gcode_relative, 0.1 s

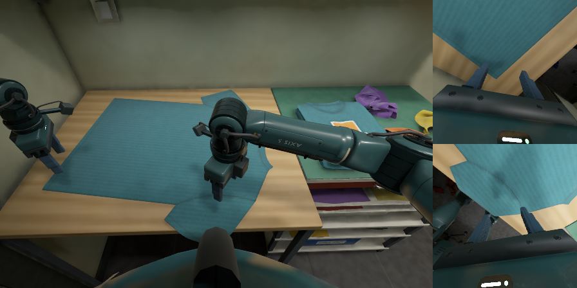R 403 -24 913, 0 -1 -100, 85 -53 0, 65. L 487 434 915, 1 -1 -100, -91 -41 -1, 68. Base. Head 0 46. Camera 110 0 1362, 70 0 -72, 0 -100 0

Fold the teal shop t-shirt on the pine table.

T1 G91 G1 X-2.6 Y4.6 Z-4.2 A0.0 B0.0 C-3.8 S65.0
T2 G91 G1 X-0.4 Y3.7 Z-3.6 A0.0 B0.0 C3.9 S62.7
